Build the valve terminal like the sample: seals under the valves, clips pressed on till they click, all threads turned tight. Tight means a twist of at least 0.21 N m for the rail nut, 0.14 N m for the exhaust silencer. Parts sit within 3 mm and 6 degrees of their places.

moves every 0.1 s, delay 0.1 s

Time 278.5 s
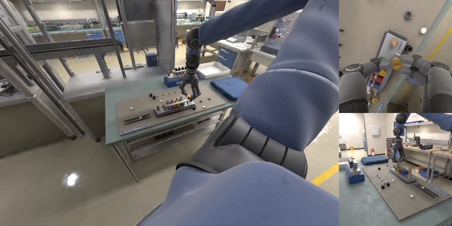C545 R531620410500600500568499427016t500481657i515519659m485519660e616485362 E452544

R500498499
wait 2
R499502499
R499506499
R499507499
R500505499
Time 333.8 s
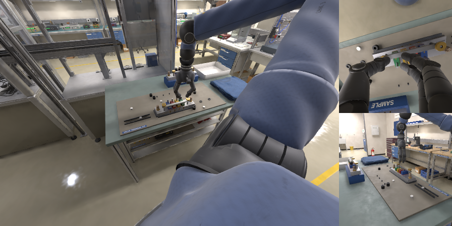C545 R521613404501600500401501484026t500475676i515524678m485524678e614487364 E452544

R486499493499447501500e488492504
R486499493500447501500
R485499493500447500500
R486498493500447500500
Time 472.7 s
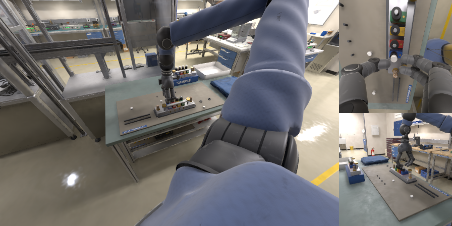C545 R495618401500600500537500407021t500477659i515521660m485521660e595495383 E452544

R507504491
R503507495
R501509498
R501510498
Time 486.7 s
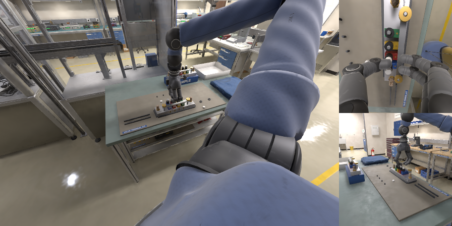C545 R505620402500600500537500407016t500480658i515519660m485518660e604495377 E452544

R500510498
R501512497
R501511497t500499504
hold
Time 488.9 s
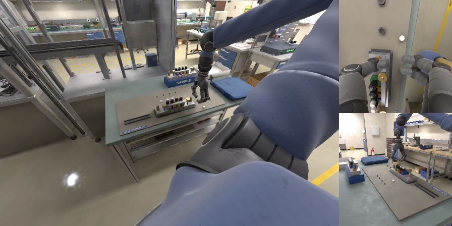C545 R550624407499600500539500408024t500476659i515523660m485523660e626484349 E452544

R524514501
R511511500
hold
hold
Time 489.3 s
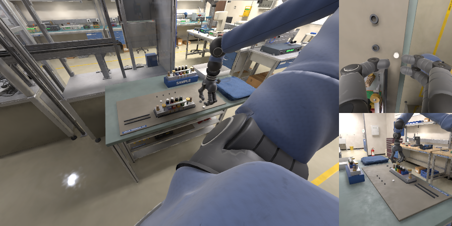C545 R561630408500600500539500408024t500476659i515523660m485523660e629484346 E452544

hold
hold
hold
R500499499
R499499499
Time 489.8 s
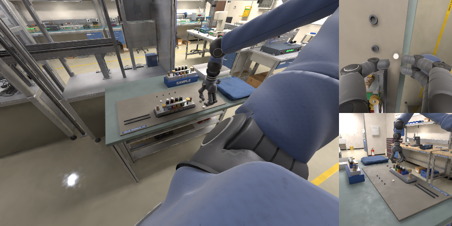C545 R561631408500600500539500408024t500476659i515523660m485523660e629484346 E452544

hold
hold
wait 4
R500503499
R501509499
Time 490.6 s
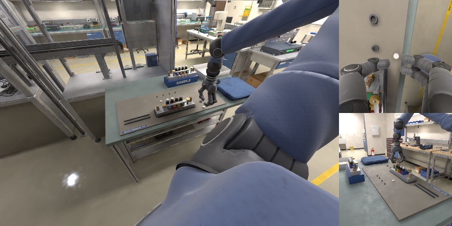C545 R561631408500600500539500408024t500476659i515523660m485523660e629484346 E452544

R501517499500499500500
R501521500
R500520499
R500515499
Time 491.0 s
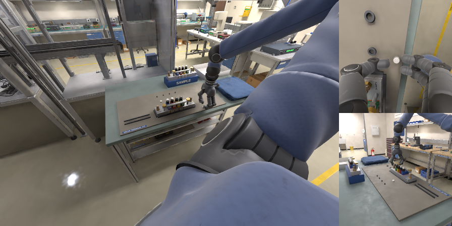C545 R562639408500600500540500408024t500476659i515523660m485523660e629488350 E452544

R500510498
R500506498
R500503498
hold
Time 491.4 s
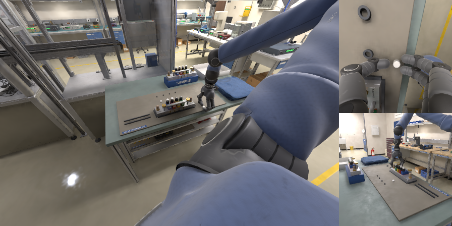C545 R562643408500600500540500408024t500476659i515523660m485523660e629491352 E452544

hold
R500500499
R500501499
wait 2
R500500499t500501500i500499500m500499500
Rt500504500i500495500m500495500
hold
R500499498t500504500i500495500
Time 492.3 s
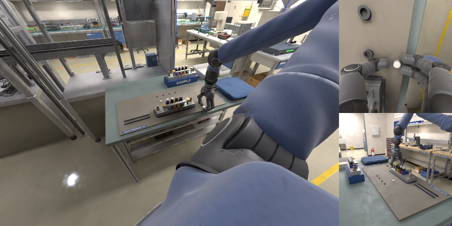C545 R562643409500600500540500408021t500477658i515520660m485521660e629491353 E452544

Rt500503500i500495500m500496500
Rt500503500i500495500m500496500
Rt500503500i500495500m500496500
Rt500504500i500495500m500496500
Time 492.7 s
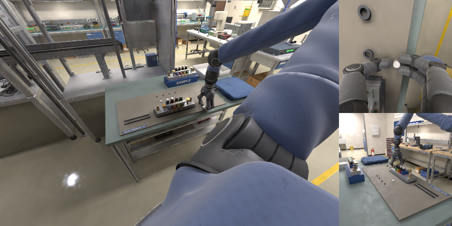C545 R562643408500600500540500408012t500481658i515515660m485516660e629491352 E452544

Rt500504500i500495500m500496500
Rt500501500i500495500m500499500
Rt500499500i500495500m500501500
Rt500501499i500500499m500499499
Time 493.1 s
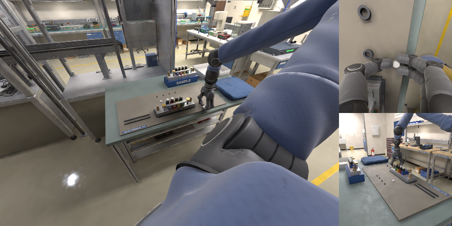C545 R562643408500600500540500408007t500483659i515510660m485514660e629491352 E452544

Rt500503498i500500499m500497499
Rm500497499
hold
R500494499t500502500
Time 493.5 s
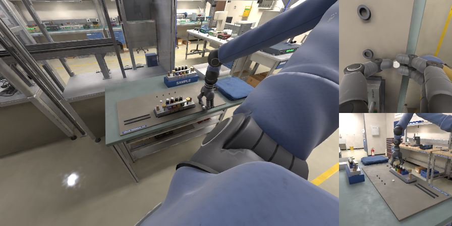C545 R562643408500600500540500408006t500483658i515510660m485514660e629491352 E452544

R500489499
R498479499
R495470499t500503499i500498499
R486461500
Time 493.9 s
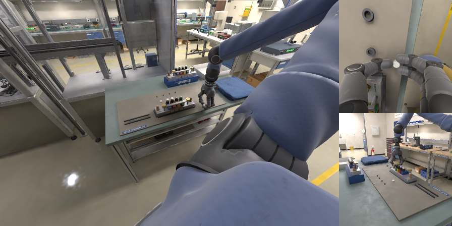C545 R561638408500600500540500408006t500483659i515510660m485513660e629489350 E452544

R475458500
R463464501m500497499
R454473502499501500500
R448483502
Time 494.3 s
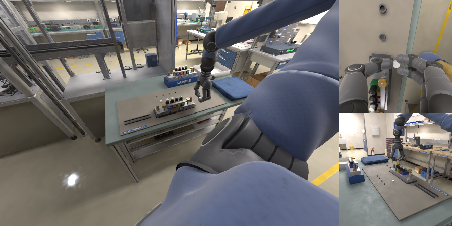C545 R549622409500600501540501408006t500484658i515510660m485513660e627484349 E452544

R446488502499501500500e478513534
R449490501500501501500
R453491500500501501500e482520530
R457493500500501501500e481520529
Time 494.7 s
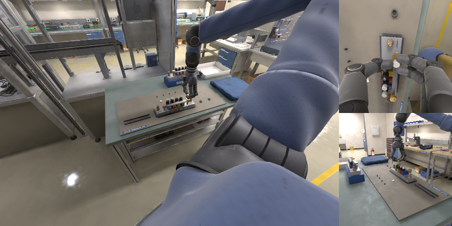C545 R528617410500600500538500408005t500484659i515510660m485513660e618488362 E452544

R460497501
R465500500500501500500
R478506499
R492509499
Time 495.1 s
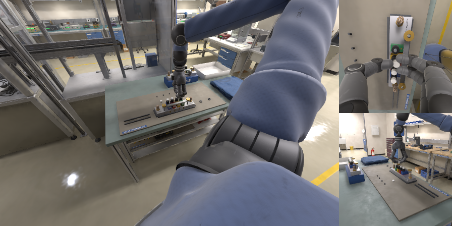C545 R512617410501600500537499407005t500484659i515510660m485513660e607491373 E452544

hold
R500500499
hold
hold
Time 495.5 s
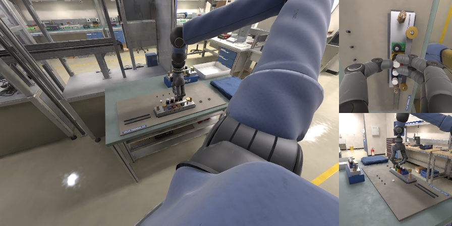C545 R511619410500600500537500407005t500484659i515510660m485513660e605492375 E452544

hold
hold
hold
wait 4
R501501498
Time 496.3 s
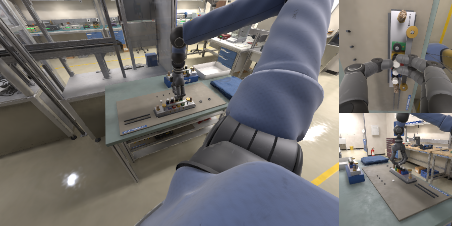C545 R511619410500600500537500407005t500484659i515510660m485513660e605492375 E452544

R501504498
R500505498
R500505498
hold
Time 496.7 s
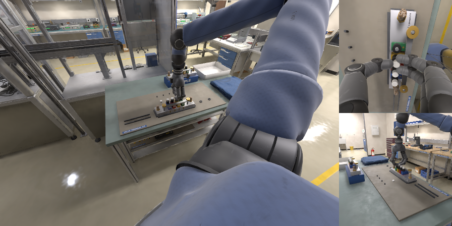C545 R511621410500600500537500407005t500484658i515510660m485513660e605493375 E452544

hold
hold
R500499498
R500500498
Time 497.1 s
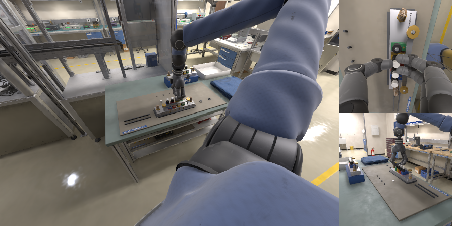C545 R511622410500600500537500407005t500484659i515510660m485513660e605494375 E452544

hold
hold
hold
Rt500502499i500499500m500499499
Rt500501500i500499500m500499500
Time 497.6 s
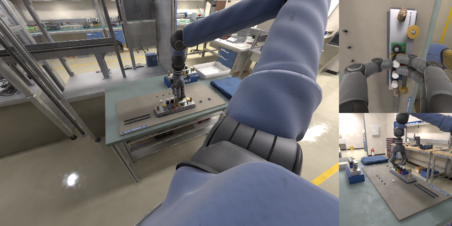C545 R511622410500600500537500407005t500483659i515510660m485513660e605494376 E452544

Rt500498500i500502500m500502500
Rt500497500i500503500m500503500
R500499499t500496500i500505500m500505500
R500499499
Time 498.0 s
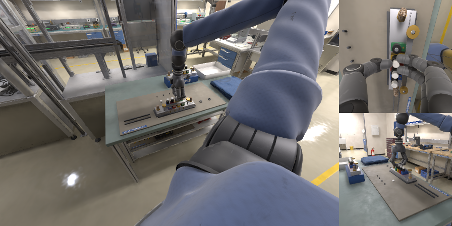C545 R511622410500600500537500407010t500481659i515512660m485515660e605494376 E452544

Ri500505500
Rt500501500i500504500
Rt500501500
Ri500502500
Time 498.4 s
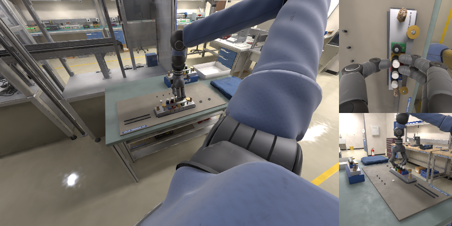C545 R511623410500600500537500407016t500479659i515517660m485518660e605494376 E452544

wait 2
R500493498
R501489497
R502487492
R504490487
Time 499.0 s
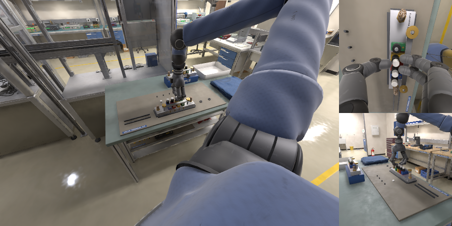C545 R512621410500600500537500407016t500480659i515518660m485518660e606493375 E452544

R504496486
R503502489
R502507494500500500500
R501509497
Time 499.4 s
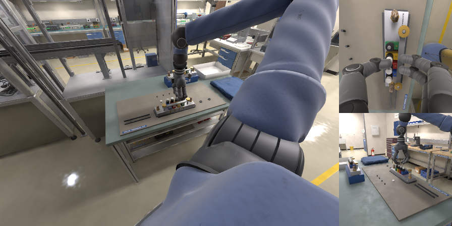C545 R513619406500600500537500407016t500480659i515518660m485518660e608493373 E452544

R501510498
R501512497
R501511497t500499504
hold
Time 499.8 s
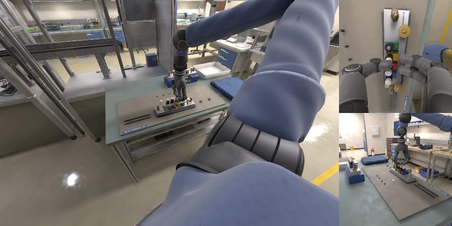C545 R513621406499600501537501407015t500481655i515518660m485518660e609495374 E452544

Rt500498506
Rt500498507
R502508496t500493508i500504500m500504500
R502504496t500491509
R501497496t500490509
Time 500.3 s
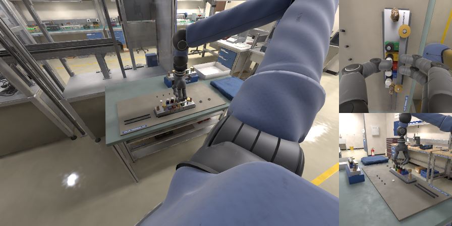C544 R513621406499600502537502407017t500481655i515520660m485520660e609495374 E452544

R499486498t500491509
R494476502499503500500t500491507
R483477510499508500500t500498500
R473485516499513499500t500503496
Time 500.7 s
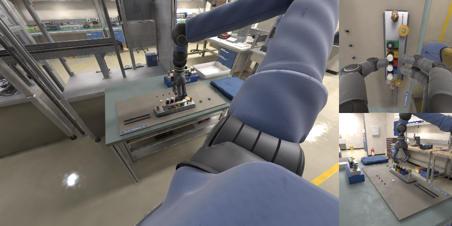C545 R511614406499600501534501406029t500471664i515522660m485522660e609491371 E452544

R467498520500516499500t500505495e457479515
R466508522500517500500e449470511
R466514522500517501500e443469509
R465516523501517501500e447484514
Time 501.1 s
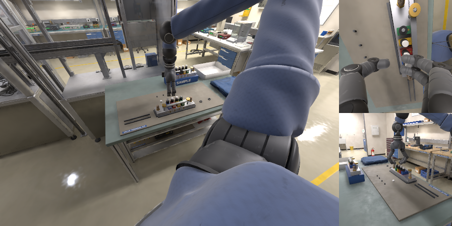C545 R498615415501600499511499401024t500476659i515522660m485522660e590481377 E452544

R466519522501517501500e458503520
R472525518501514502500
R481527513501510502500
R491521506501506502500
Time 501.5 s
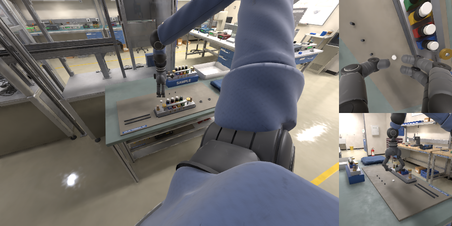C545 R485625424501600499489499401024t500476659i515522660m485522660e570479384 E452544

R497512501
R500505499
hold
hold
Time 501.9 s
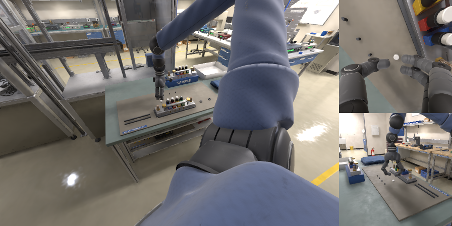C545 R483630425500600500486500401024t500476659i515522660m485522660e567483387 E452544

hold
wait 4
R501498498
hold
hold
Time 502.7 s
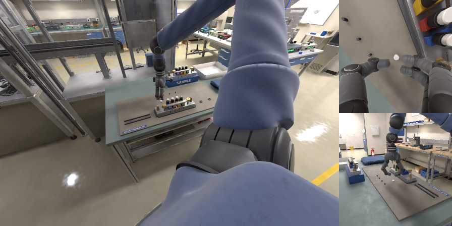C545 R483631425500600500486500401024t500476659i515522660m485522660e567483387 E452544

hold
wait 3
R499503499
R499508499
R499516499501499499500
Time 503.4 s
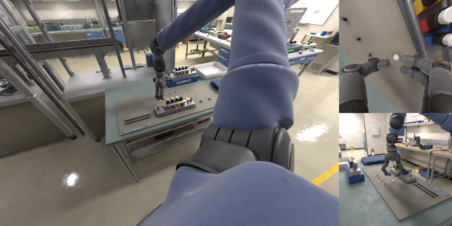C545 R483632425500600500486500401024t500476659i515522660m485522660e567483388 E452544

R499521499
R499520498500499500500
R500514498
R500509498
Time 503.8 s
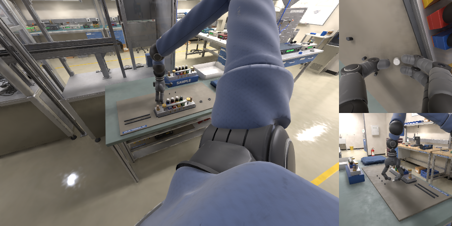C545 R483640425501600500487500401024t500476659i515522660m485522660e563487390 E452544

R500507498
hold
hold
hold
Rt500504500i500495500m500495500
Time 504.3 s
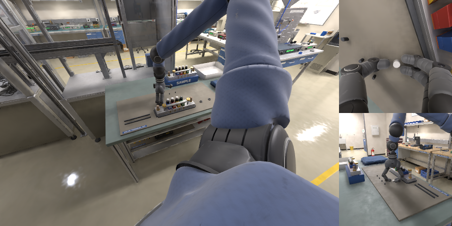C545 R483643425500600500487500401024t500476659i515522660m485522660e563489392 E452544

R500499499
Rt500504500
Rt500504500i500495500m500495500
Ri500495500m500495500
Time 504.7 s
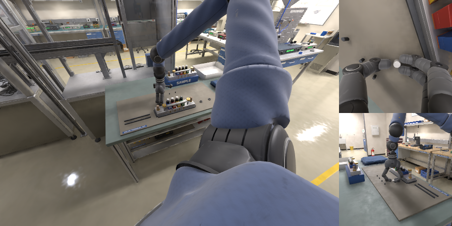C545 R483643426500600500487500401016t500479659i515518660m485518660e563489392 E452544

Rt500504500i500495500
Rt500504500i500495500m500495500
Rt500504500i500495500m500495500
Rt500499500i500500501m500499500
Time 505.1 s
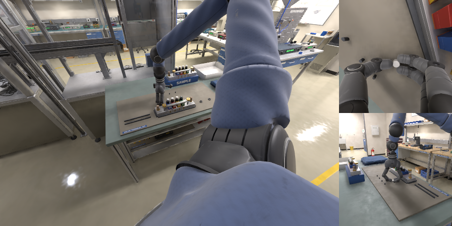C545 R483643426500600500487500401008t500483659i515512660m485513660e563489392 E452544

Rt500501498i500500499
Rt500503498i500499499m500499499
R500499498i500499499m500499499
Ri500498499m500498499
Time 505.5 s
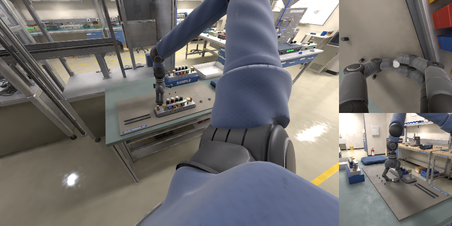C545 R483643425500600500487500401007t500483658i515512660m485512660e563489392 E452544

R500498498t500503499
R500494498
R500488499
R501478499
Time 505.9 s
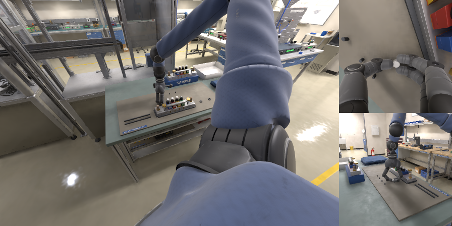C545 R483642425500600500487500401006t500483658i515512660m485512660e563488391 E452544

R504469497500498500500
R512459495500495500500
R521454492500492500500
R530461489500488500500e539492481
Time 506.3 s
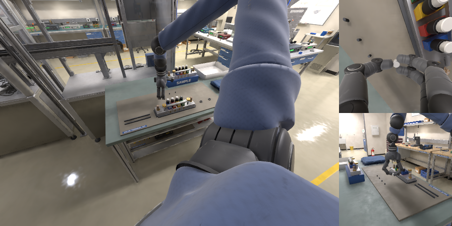C545 R486628424500600500492500400006t500483658i515512660m485512660e569483386 E452544

R537470487500485499500e543498482
R542481486500484499500e538495479
R544487485500482499500e524477471
R545491483499482499500e515469468
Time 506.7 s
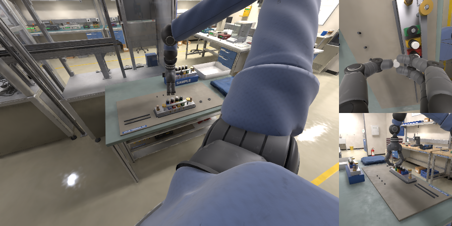C545 R502617419499600501514501401006t500483658i515512660m485512660e587479377 E452544

R544493483500482499500e519478471
R537500487500486499500e525499483
R522508493500492499500e520515499
R508510497e508515507
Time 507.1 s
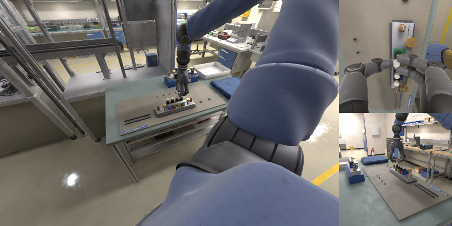C544 R518617414499600501536501407006t500483658i515512660m485512660e597470365 E452544

R501506499
R499500498500500499500
hold
hold
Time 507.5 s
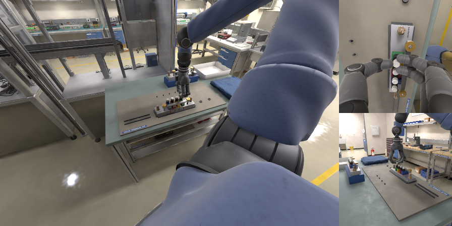C545 R519619413500600500537500407006t500483658i515512660m485512660e599473365 E452544

hold
hold
R500499500
hold
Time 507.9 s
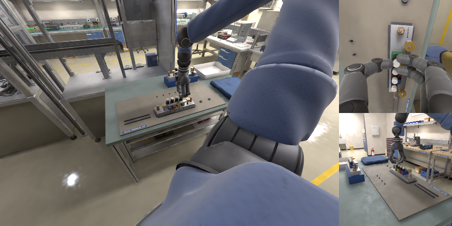C545 R519619414500600500537500407006t500483658i515512660m485512660e599473366 E452544

hold
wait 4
R500501498
R500504497
R500505497
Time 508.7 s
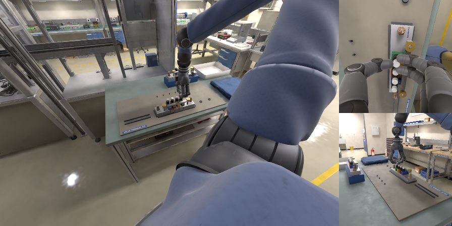C545 R519620414500600500537500407006t500483658i515512660m485512660e599474366 E452544

R500505498
hold
hold
hold
